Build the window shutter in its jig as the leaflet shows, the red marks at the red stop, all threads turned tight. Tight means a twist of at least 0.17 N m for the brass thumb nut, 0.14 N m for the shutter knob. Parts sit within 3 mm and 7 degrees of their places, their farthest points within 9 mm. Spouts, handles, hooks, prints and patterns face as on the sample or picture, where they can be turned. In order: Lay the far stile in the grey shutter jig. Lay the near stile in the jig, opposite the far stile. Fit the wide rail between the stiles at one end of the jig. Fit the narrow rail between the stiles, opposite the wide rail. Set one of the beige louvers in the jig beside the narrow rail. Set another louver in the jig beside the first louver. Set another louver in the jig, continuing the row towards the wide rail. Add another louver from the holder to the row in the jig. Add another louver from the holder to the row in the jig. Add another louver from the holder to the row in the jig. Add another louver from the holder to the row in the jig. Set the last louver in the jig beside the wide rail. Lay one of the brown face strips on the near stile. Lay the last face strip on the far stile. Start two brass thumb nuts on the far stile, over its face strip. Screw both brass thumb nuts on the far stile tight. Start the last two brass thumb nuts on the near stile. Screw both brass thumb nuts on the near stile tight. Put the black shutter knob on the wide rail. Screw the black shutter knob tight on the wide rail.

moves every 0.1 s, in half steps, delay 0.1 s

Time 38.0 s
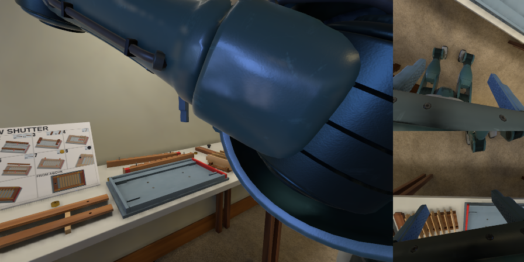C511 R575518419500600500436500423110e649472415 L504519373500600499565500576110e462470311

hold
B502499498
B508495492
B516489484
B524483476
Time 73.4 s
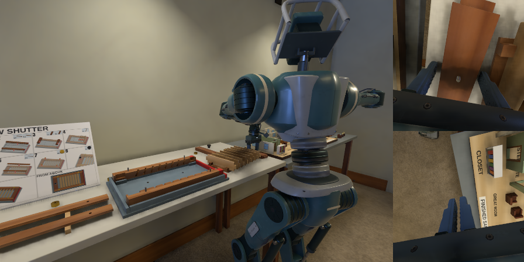C511 R667563533500600500439500579002e727506487 L597599544500600500418500442073e544522495

L500500500500500500460
L500500500500500500460
L500500500500500500460
L500500500500500500460
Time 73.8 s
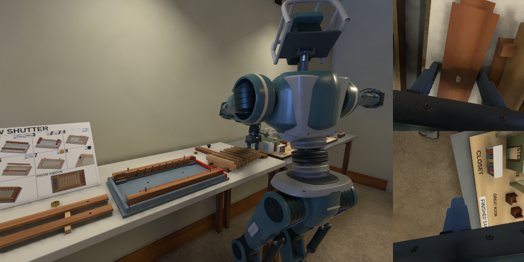C511 R667563533500600500439500579000e727506487 L597599544500600500418500442058e544522495

L500500500500500500490
L500500500500500500490
L500496500500500500490
L500484500
L500464500
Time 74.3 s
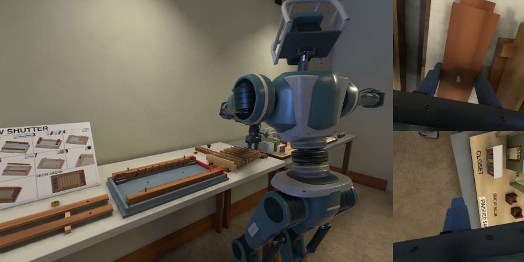C511 R667563533500600500439500579000e727506487 L597599544500600500418500442054e544521496

L500438500
L500422500
L500422500
L502436499
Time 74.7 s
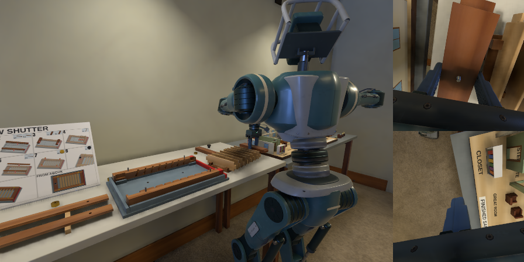C511 R667563533500600500439500579000e727506487 L597588544500600500419500442054e542515496

L500454500
L500472500
L500486500
hold
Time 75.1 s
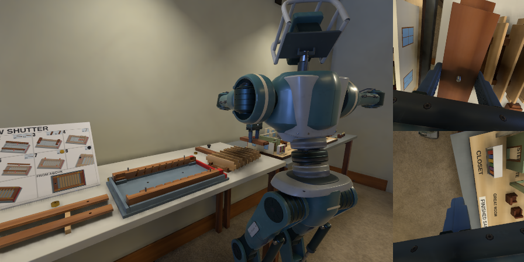C511 R667563533500600500439500579000e727506487 L597577544500600500418500442054e540509497

hold
hold
B501502505
B503504518
B506508534
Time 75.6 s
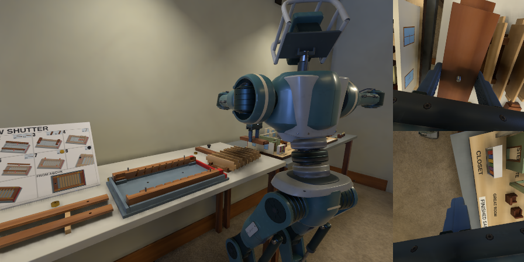C511 R666563533500600500439500579000e725506490 L596577544500600500419500441054e538509496

L496500501 B509512550
B511515561
B513516568
B513517572
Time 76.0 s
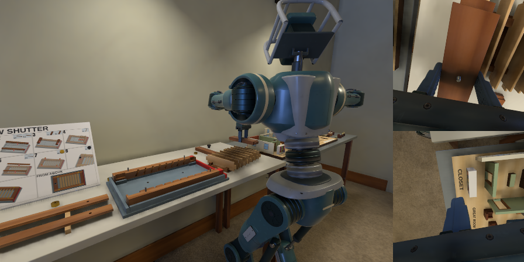C511 R646563542500600500429500570000e712506505 L576577544500600500427500431054e525509489

B512517570
B511516565
B510513555
B508510544
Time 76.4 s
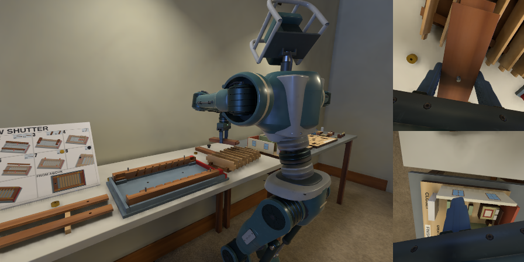C511 R609563550500600500415500553000e679506531 L540577537500600500444500417054e502509470

B505506528
B502503512
hold
hold
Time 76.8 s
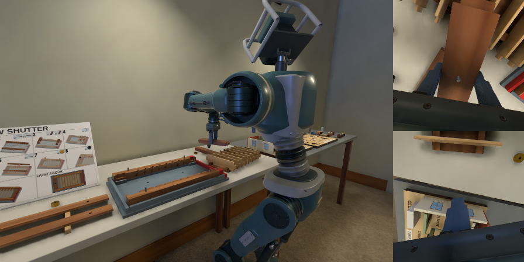C511 R598563551500600500411500546000e672506535 L530577533500600500450500413054e498509465

hold
hold
R492502488500506500500 L491500490
R482504474500514500500 L480498477500502500500
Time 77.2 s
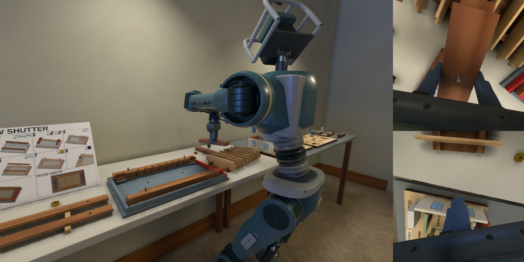C511 R598563551500600500412500547000e672506535 L530577533500600500450500413054e498509466

R467506454500526500500 L464498457500506500500
R455508434500536500500 L448498440500508500500
R444510421500544500500 L438498427500508500500
R438512414500550500500 L434498420500508500500
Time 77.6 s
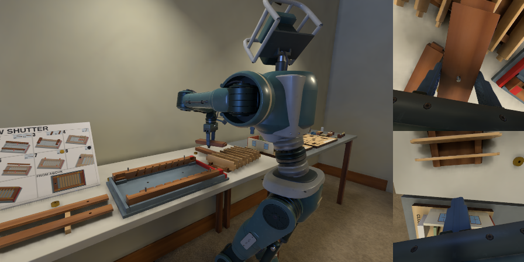C511 R592564542500600500421500561000e667508539 L523577525500600500447500415054e488508459

R437514410500552500500 L429498417500508500500
R437514410500552500500 L429498417498510501500
R437512410500552500500e393530541 L429498417498510501500
R437512410500552500500e381530534 L429498419501510502500
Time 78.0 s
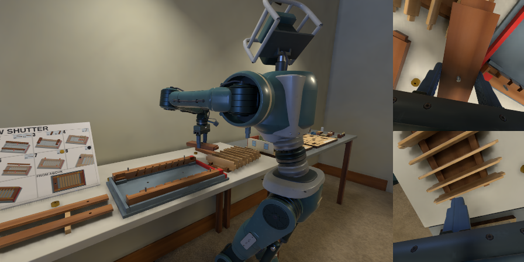C511 R579567524500600500448500585000e651514548 L509576507500600501442500418054e473506442

R437512410500552500500 L429498419501508502500
R437512409500554500500 L431498417498508501500
R437512410500552500500 L431498419498508501500
R437512409501552502500 L429498417500510500500
